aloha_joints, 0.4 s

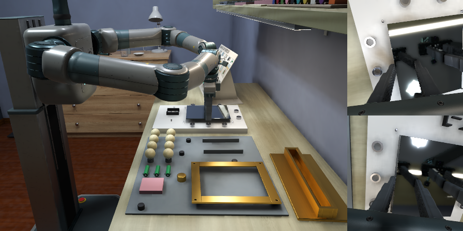R joints 82 16 -84 88 85 -83 73, 630 29 55, 0 18 -98, 3 98 18, 44. L joints 90 38 -97 97 -85 74 -123, 632 160 55, 0 -19 -98, -2 -98 19, 44. Torso joints 638. Base. Camera 542 -1169 512, -5 93 -36, 100 4 -3
[1.579, 0.662, -1.692, 1.694, -1.482, 1.295, -2.150, 0.34, 1.429, 0.281, -1.467, 1.542, 1.482, -1.455, 1.276, 0.34, 0.638, 0.000, 0.000, 0.000]

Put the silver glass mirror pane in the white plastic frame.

[1.557, 0.656, -1.689, 1.697, -1.488, 1.266, -2.150, 0.33, 1.410, 0.287, -1.466, 1.557, 1.463, -1.425, 1.292, 0.33, 0.638, 0.000, 0.000, 0.000]
